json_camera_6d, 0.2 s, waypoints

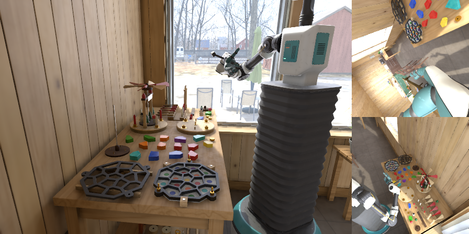R 311 -303 1149, 18 -17 -97, -29 93 -22, 96, tips 15 -12 123, 24 105 124, 6 106 125, -10 40 66, -21 39 59. Base. Camera 489, 0 -96 -29
{"arm": {"position": [0.311, -0.303, 1.149], "rotation": [-0.938, -0.325, -0.118, -0.295, 0.930, -0.221], "gripper": 0.096, "thumb": [0.015, -0.012, 0.123], "index": [0.024, 0.105, 0.124], "middle": [0.006, 0.106, 0.125], "ring": [-0.010, 0.040, 0.066], "little": [-0.021, 0.039, 0.059]}, "base": [0.000, 0.000, 0.000]}

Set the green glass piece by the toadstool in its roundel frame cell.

{"arm": {"position": [0.250, -0.304, 1.181], "rotation": [-0.952, 0.139, 0.272, 0.036, 0.936, -0.350], "gripper": 0.096, "thumb": [0.015, -0.012, 0.123], "index": [0.024, 0.105, 0.124], "middle": [0.005, 0.106, 0.125], "ring": [-0.010, 0.040, 0.066], "little": [-0.021, 0.039, 0.059]}, "base": [0.000, 0.000, 0.001]}
